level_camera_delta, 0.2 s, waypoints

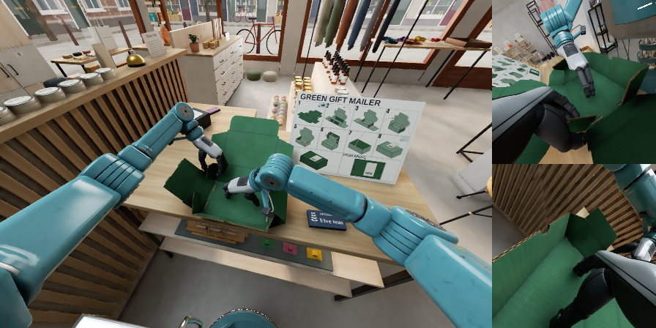R -12 488 317, 9 98 16, -94 3 34, 90, tips 15 -6 125, 21 100 126, 4 100 125. L -125 456 418, -5 98 -19, -97 0 23, 31, tips 15 -24 124, 21 -70 125, 4 -70 125. Base. Head 8 45. Camera 1327, 0 71 71, 100 0 0

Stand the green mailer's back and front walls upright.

R504510500498500495498t500500500i502493501m500500500 L500501501500500500490t500495500i500506500m500505500 B500500500
